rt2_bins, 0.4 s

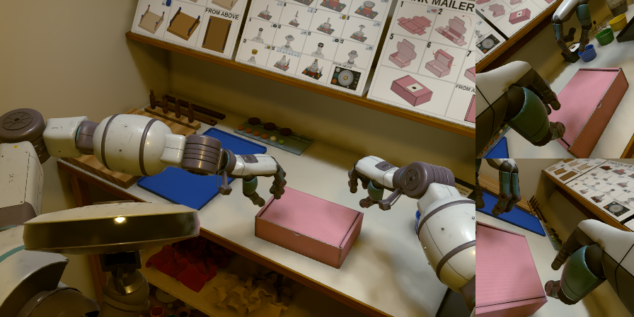R 853 -153 988, 23 29 -93, 47 80 36, 11, tips 21 36 153, 23 80 154, 8 54 93. L 737 51 973, 28 -11 -95, -82 48 -30, 25, tips 22 -35 153, 29 -80 155, 6 -81 154. Base. Camera -222 -468 1852, 69 44 -57, 54 -84 0

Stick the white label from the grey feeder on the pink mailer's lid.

0 158 76 127 148 110 76 228 128 128 128 128 128 128 128 128 128 167 136 125 137 144 73 202 128 128 128 128 128 128 128 128 128 128 128 128
